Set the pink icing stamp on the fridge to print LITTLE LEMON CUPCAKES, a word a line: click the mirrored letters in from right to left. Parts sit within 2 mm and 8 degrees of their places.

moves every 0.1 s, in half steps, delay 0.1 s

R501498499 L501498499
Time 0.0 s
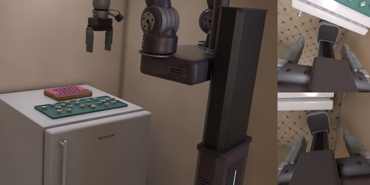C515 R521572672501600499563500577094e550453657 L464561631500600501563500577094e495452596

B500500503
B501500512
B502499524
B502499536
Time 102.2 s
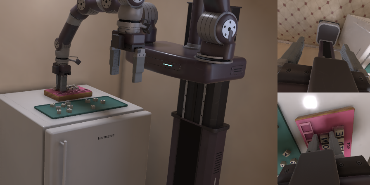C515 R412625714500600501431499572025e446516684 L495561517499600500435500576094e536453541

R511482481500524500500
R518492465498548501500
R526494449498570501500
R532494434497590500500
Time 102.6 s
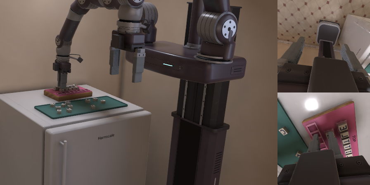C515 R415624707499600500456499590025e446509681 L495561517499600500435500576094e536453541

R535496426497602500500
R536500423498608501500
R537506424500608500500
R533508433497594500500
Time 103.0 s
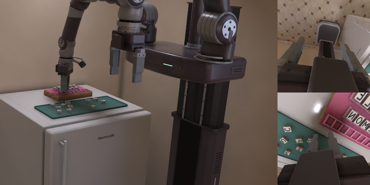C515 R422624692500600501529499596025e445503675 L495561517499600500435500576094e536453541

R528510445497578500500
R518508462498554501500
R511506478500532500500
R507502489500516500500
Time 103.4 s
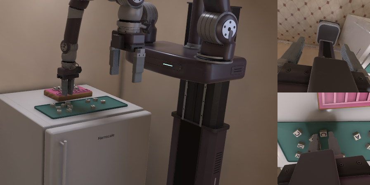C515 R426626683500600501566500575025e444502672 L495561517499600500435500576094e536453541

R505500496
hold
hold
R503512500
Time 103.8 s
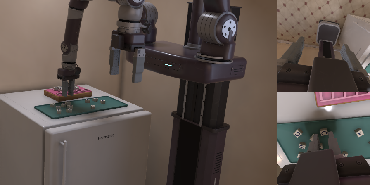C515 R426627683500600501568500574025e444502671 L495561517499600500435500576094e536453541

R503526500
R502536499
R502534499
R502526499
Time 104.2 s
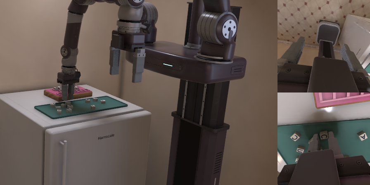C515 R426633683500600500568500574025e443509672 L494561517499600500435500576094e536453541

R503516500
hold
hold
hold
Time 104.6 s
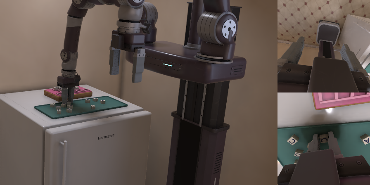C515 R426636683500600501568500574025e442511672 L495561517499600500435500576094e536453541

R502498499498500501475
hold
hold
R503498500
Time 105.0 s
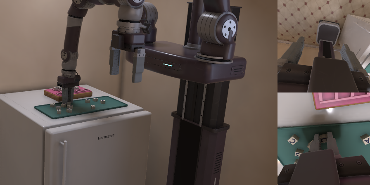C515 R426636683500600500568500574020e443511673 L495561517499600500435500576094e536453541

R503486500
R503466500
R504452505500504500500
R508450514499514498500
R514456530499530498500
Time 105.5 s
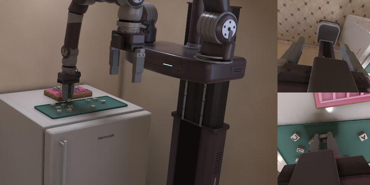C515 R427629684499600500569500572020e444503673 L494561517499600500435500576094e536453541

R520468551500550500500
R526480571500568500500
R531488587500582500500
R535494592500590500500
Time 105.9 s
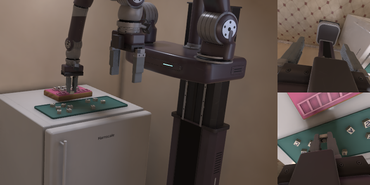C515 R430623695500600499592501540020e451501681 L495561517499600500435500576094e536453541

R535498595502592499500
R535500592502592499500
R534500593502592499500
R531502587503586500500
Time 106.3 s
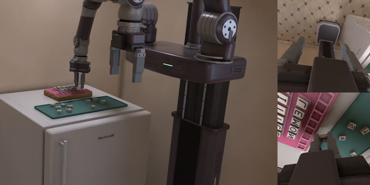C515 R437623715500600499597500475020e459505691 L495561517499600500435500576094e536453541

R527502576503572500500
R521502555501554502500
R515502534501536502500
R508500517502520499500
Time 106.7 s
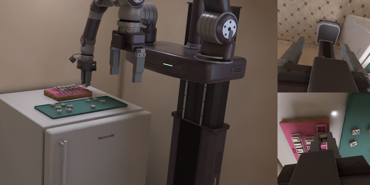C515 R442624729500600499574500433020e464509697 L495561517499600500435500576094e536453541

R502500506
hold
R502498499
hold
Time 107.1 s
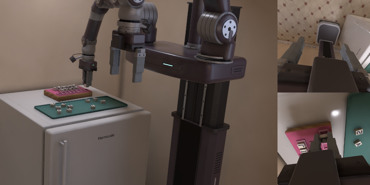C515 R442624731500600500570500429020e464510697 L495561517499600500435500576094e536453541

hold
R503508498
R503516498
R502516499
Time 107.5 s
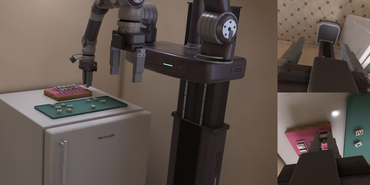C515 R443626730501600500570499429020e464511697 L495561517499600500435500576094e536453541

R501512502501500502500
R502510499
R502508499
R502506499
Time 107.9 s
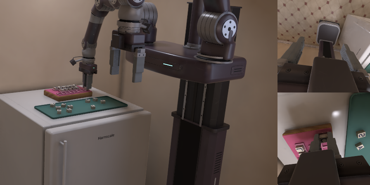C515 R443628731500600500570500429020e464513697 L495561517499600500435500576094e536453541

R502508499
hold
hold
R502500499
R502492499
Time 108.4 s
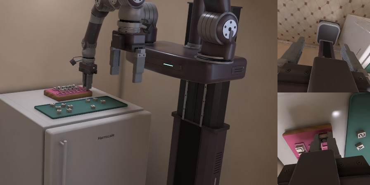C515 R443628731500600500570500429020e464513697 L495561517499600500435500576094e536453541

R500490497
R502492496
R503500495
R503504498
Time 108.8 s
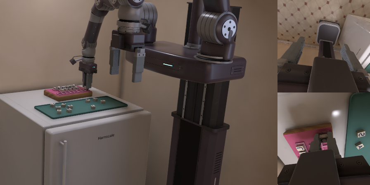C515 R443627730500600500570500429020e464512697 L495561517499600500435500576094e536453541

R502508499
R500508500
R502506499
R502504499
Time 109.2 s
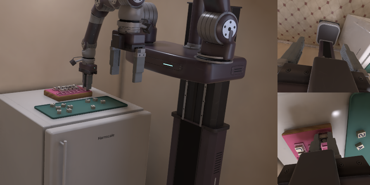C515 R443629730500600500570500429020e464514697 L495561517499600500435500576094e536453541

hold
hold
hold
R502506499
R502510499
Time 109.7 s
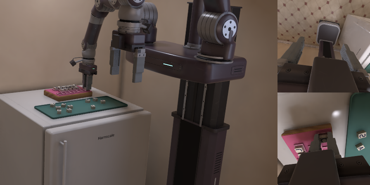C515 R443629730500600500570500429020e464514697 L495561517499600500435500576094e536453541

R502514499
R503516500
hold
hold
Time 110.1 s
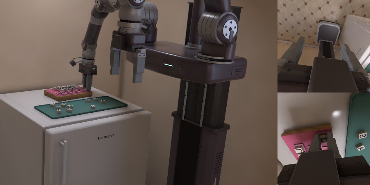C515 R443629730500600500570500429020e464515698 L495561516499600500435500576094e536453541

hold
R502512499
R502508499
R502504499
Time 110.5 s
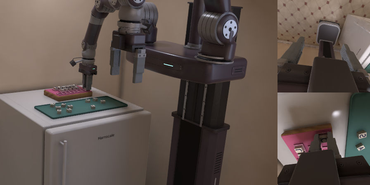C515 R443629730500600500570500429020e464515697 L495561517499600500435500576094e536453541

R503502500500500500510
R503500500500500500508
hold
hold
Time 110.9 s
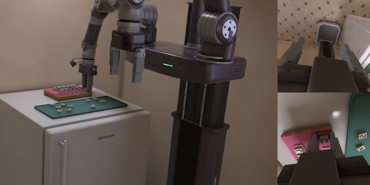C515 R443630731500600500570500429028e464514698 L494561517499600500435500576094e536453541

R502494496
R502480496
R500468497500500500508
R498470488500496500500
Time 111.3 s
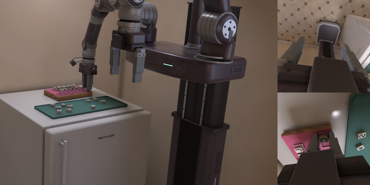C515 R443627730500600500570500429030e464511697 L495561517499600500435500576094e536453541

R493482472500490500500
R484490448500478500500
R474492426500466500500
R468496405500458500500
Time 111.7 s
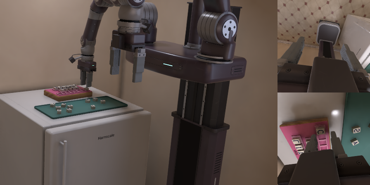C515 R440624723500600500578500437036e460506693 L495561517499600500435500576094e536453541

R464498391498454501500
R463498386497450500500
R465498385499450498500
R463498386500450500500
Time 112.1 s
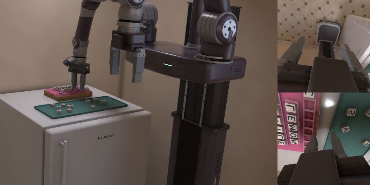C515 R433624701500600500594500467036e451501681 L495561517499600500435500576094e536453541

R463500386498450501500
R463502386498450501500
R464506388498452501500
R469508400497458500500e458504434 Le500500500
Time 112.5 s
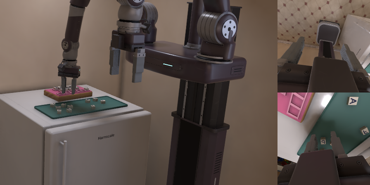C515 R425624678500600501600500502036e442500665 L495561517499600500435500576094e536453541

R475510418497464500500
R484508444498476501500
R489506468498486501500
R496502485500494500500
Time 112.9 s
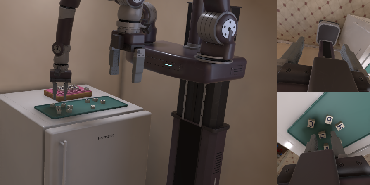C515 R420626663500600500597500524036e437501657 L494561517499600500435500576094e536453542

hold
R502498499
R502498499498500501500
hold
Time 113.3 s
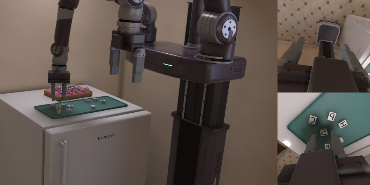C515 R419627662500600500597500526036e437501656 L495561517499600500435500576094e536453541

hold
hold
R503512500
R503526500500498500500
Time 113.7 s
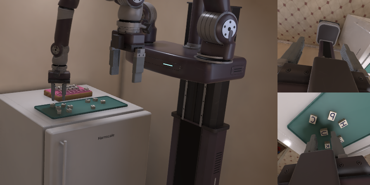C515 R419627662500600500597500526036e436502656 L495561517499600500435500576094e536453541

R503534500
R502534499
R502526499
R503516500
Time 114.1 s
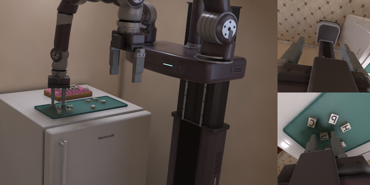C515 R419634662500600499596500527036e435509657 L494561517499600500435500576094e536453541

hold
R503500500
hold
hold
R502498499501500502464
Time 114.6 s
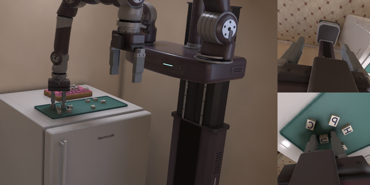C515 R420636662500600500596500527036e435510657 L495561517499600500435500576094e536453541

hold
R503496500500500500500
R503496500
R503486500
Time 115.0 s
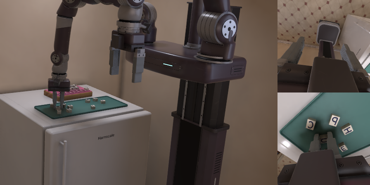C515 R420636662500600500596500527020e435510657 L494561517499600500435500576094e536453541

R503466500
R504452505500494500500
R507450515500486500500
R513458536500468500500
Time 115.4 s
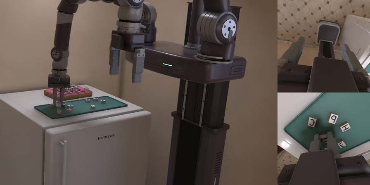C515 R420629663500600500596500529020e437502657 L494561517499600500435500576094e536453541

R519468559502446499500
R525480580502428499500
R529488594502414499500
R531494603502404499500
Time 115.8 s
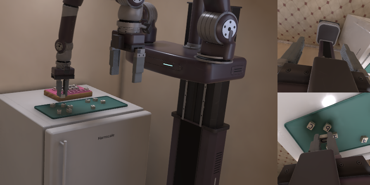C515 R423623676500600500576500565020e443499668 L494561517499600500435500576094e536453541

R532498605502402499500
R532498605502402499500
R534498603502400499500
R534500606503400500500
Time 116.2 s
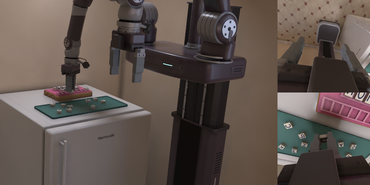C515 R429623697500600499516501599020e451501682 L495561517499600500435500576094e536453541

R534502606503402500500
R529502597503410500500
R526502581503422498500
R520502561503440498500
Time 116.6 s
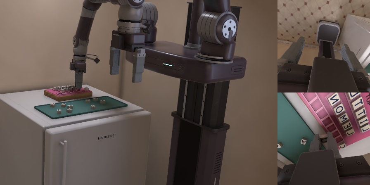C515 R435623718500600499451501587020e458506692 L495561517499600500435500576094e536453541

R514502540503460500500
R507502522501478502500
hold
hold
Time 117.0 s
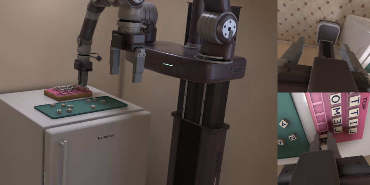C515 R437624725500600500430500571020e460508694 L495561517499600500435500576094e536453541

hold
hold
R502508499
R504516499
R504518499
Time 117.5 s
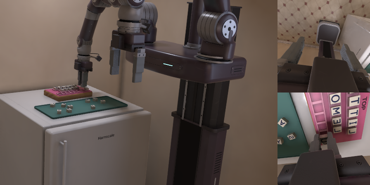C515 R437625725500600500430500572020e460510694 L495561517499600500435500576094e536453541

R502512499
R502510499
R502508499
R502506499
